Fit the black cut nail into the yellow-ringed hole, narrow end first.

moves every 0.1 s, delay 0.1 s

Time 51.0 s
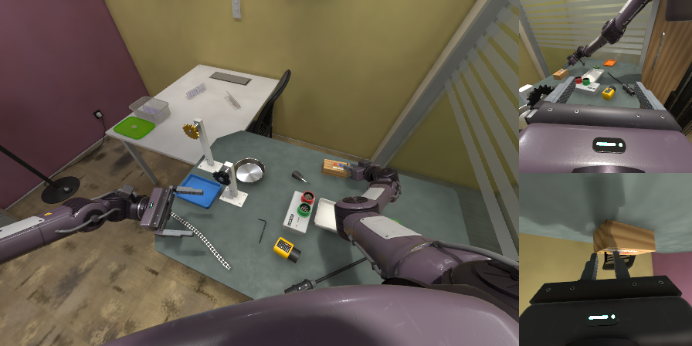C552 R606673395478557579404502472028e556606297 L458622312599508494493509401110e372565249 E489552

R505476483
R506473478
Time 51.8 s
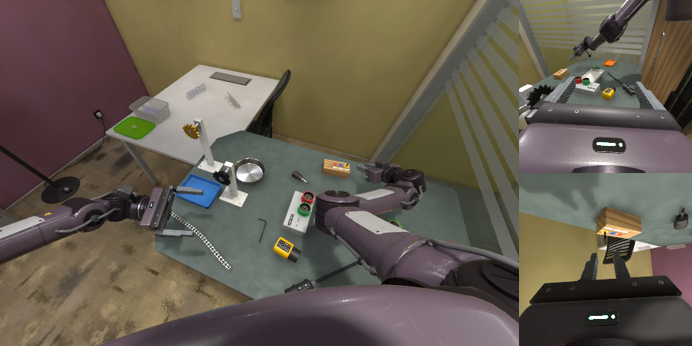C552 R610657380479557579404502472028e545603300 L458622313599508494493509401110e373565249 E489552

hold
hold
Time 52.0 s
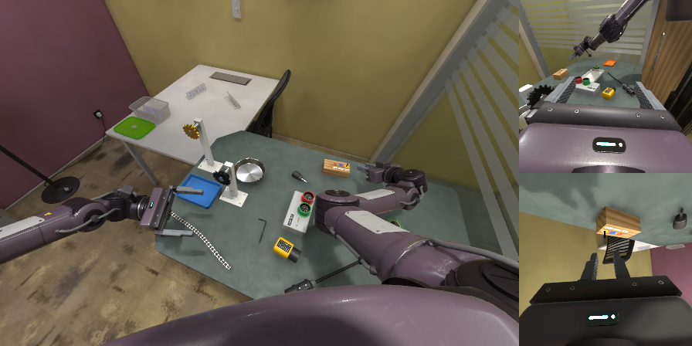C552 R610657380478557579404502472028e545603300 L458622313599508494493509401110e373565249 E489552

hold
hold
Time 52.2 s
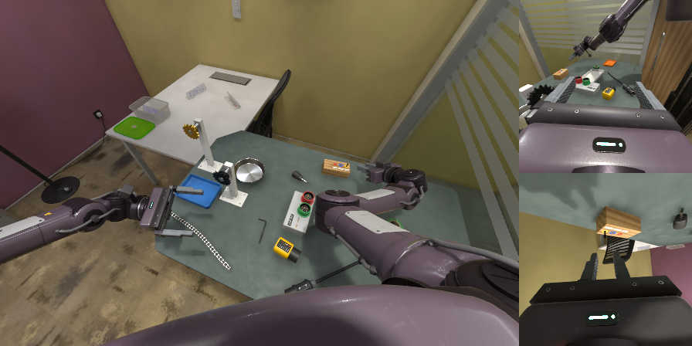C552 R610657380478557579404502472028e545603300 L458622312599508494493509401110e372565249 E489552

hold
hold
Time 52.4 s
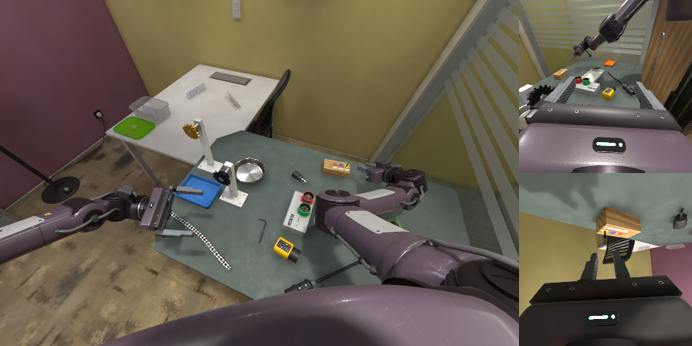C552 R610657380478557579404502472028e545603300 L458622312599508494493509401110e372565249 E489552

hold
hold
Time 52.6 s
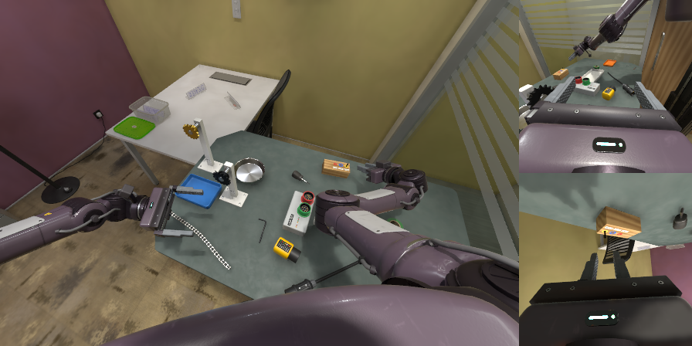C552 R610657380478557579404502472028e545603300 L458622312599508494493509401110e373565249 E489552

hold
hold
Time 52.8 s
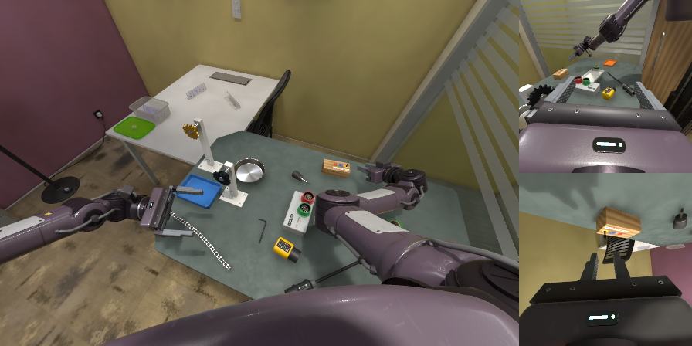C552 R610657380478557579404502472028e545603300 L458622312599508494493509401110e372565249 E489552

done
